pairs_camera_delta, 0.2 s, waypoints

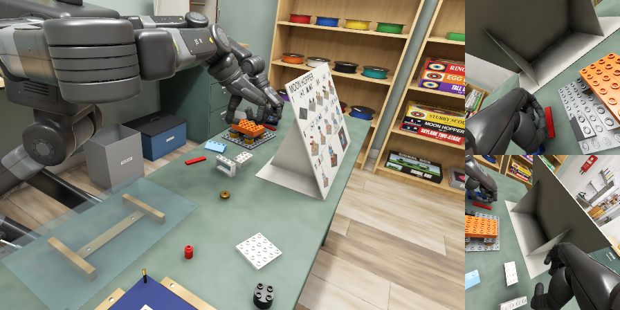R 38 -76 711, -7 87 48, 98 -2 19, 24, tips 17 19 106, 16 74 108, 6 43 74, -10 40 66, -22 39 59. L 145 -127 1054, -8 87 48, -86 -30 40, 0, tips 17 -40 106, 19 -51 108, 6 -44 68, -10 -41 61, -22 -40 55. Base. Camera 1173, 8 -87 -49

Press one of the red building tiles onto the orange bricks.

R: position x=+0 y=+0 z=+0 grip=-1 thumb thumb_x=+0 thumb_y=+0 thumb_z=+0 index index_x=+0 index_y=+0 index_z=+0 middle middle_x=+0 middle_y=+0 middle_z=-1 ring ring_x=+0 ring_y=+0 ring_z=+0 little little_x=+1 little_y=+0 little_z=-1 | L: position x=-2 y=+14 z=+8 rotation rx=+0.1 ry=+0.0 rz=-0.1 grip=+1 thumb thumb_x=+0 thumb_y=-2 thumb_z=-1 index index_x=+0 index_y=+2 index_z=-1 middle middle_x=+0 middle_y=+0 middle_z=+1 ring ring_x=+0 ring_y=+1 ring_z=+1 little little_x=+0 little_y=+0 little_z=+0
